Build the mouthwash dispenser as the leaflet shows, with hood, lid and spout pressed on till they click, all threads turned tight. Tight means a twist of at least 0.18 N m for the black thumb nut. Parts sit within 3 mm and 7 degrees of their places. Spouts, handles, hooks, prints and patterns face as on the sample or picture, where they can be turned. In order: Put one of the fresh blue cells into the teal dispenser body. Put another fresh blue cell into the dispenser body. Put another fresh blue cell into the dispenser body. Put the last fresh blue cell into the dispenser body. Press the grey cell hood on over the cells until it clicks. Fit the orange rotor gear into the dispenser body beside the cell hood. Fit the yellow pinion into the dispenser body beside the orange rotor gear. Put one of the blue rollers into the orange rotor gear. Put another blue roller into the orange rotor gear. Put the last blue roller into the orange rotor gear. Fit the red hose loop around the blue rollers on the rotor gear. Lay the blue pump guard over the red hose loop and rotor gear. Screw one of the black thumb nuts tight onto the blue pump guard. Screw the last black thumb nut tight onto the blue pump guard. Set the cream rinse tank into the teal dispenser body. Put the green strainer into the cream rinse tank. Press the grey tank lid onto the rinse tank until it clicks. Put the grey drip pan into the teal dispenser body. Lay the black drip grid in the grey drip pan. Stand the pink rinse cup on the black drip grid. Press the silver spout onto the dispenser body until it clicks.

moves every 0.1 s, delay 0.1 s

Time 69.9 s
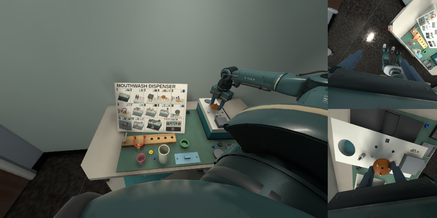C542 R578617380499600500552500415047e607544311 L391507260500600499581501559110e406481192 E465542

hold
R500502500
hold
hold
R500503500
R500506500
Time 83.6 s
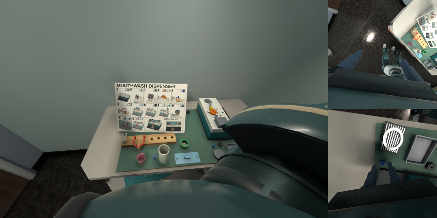C542 R622648343500600500410500457030e618541288 L391507260500600499581501559110e406481192 E465542

R499515500
R499512500
hold
R500501500
R500500500
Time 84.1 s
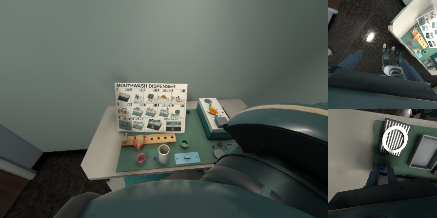C542 R621654343500600500410500457022e617543293 L391507260500600499581501559110e406481192 E465542

hold
R500500500500500500478
hold
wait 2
R500498500
R500488501
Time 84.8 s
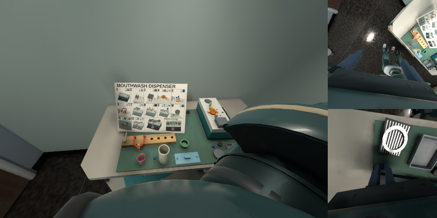C542 R621654343500600500410500457014e617542293 L391507260500600499581501559110e406481192 E465542

R498475502500499500500
R492464506500495500500e506492479
R486459511500490500500e504492484
R483457515500488500500e502491489
R482457515499487500500e501493493
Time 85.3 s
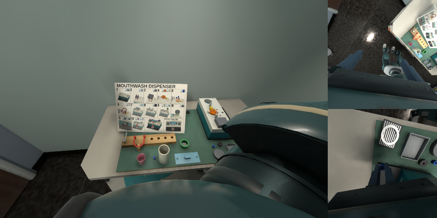C542 R617637347500600501415501448014e619537284 L391507260500600499581501559110e406481192 E465542

R480459517499485501500
R478463518500484501500
R476471519500483500500
R476479519500483500500
R477483520500483500500
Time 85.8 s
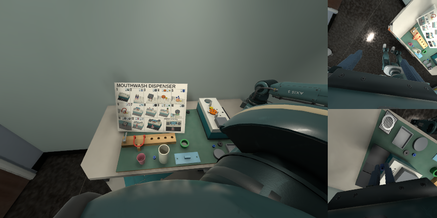C542 R605617356500600500434500425014e619536287 L391507260500600499581501559110e406481192 E465542

R476484520500483500500
R476486520500483500500
R476489520500483500500
R476492520500483500500
R477494519500483500500
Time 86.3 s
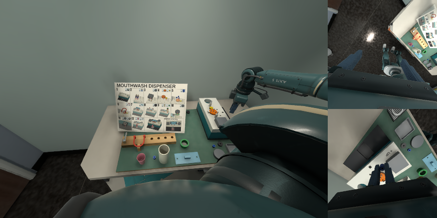C542 R591609366500600500462500408014e615538298 L391507260500600499581501559110e406481192 E465542

R477498519500483500500
R476504519500483500500
R476511520500483500500
R478517519500484500500
R484523513500488500500
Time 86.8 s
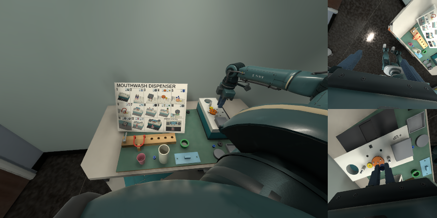C542 R578611377500600500494500400014e607542311 L391507260500600499581501559110e406481192 E465542

R490524508501492500500
R496514504
R499504501
hold
hold
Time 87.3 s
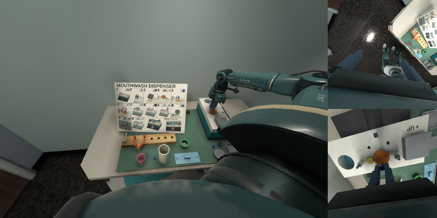C542 R574619380500600501504501400014e605544314 L391507260500600499581501559110e406481192 E465542

R500503500
R499506500
R499507499
R500507499
R500508500
R500509500
